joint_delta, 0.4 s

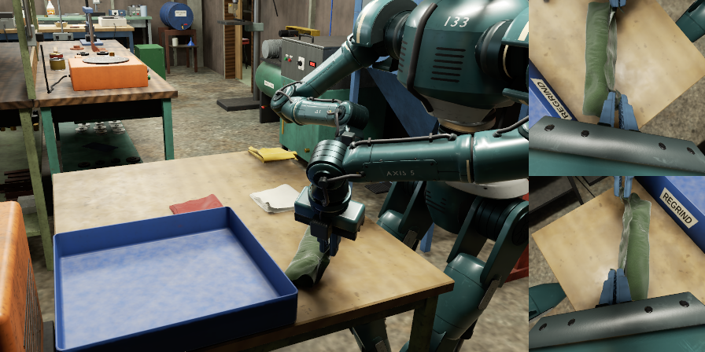R joints 41 34 -82 132 24 -74 28, 311 0 72, 35 42 -84, 87 -47 13, 2. L joints 72 39 -91 89 100 -75 -100, 430 126 72, -27 -30 -91, -57 81 -10, 9. Torso joints 435. Base. Camera 891 757 518, -43 -83 -37, -89 45 2

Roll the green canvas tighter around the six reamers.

R483508514504486507532502 L499495505486512496530499 B500500500
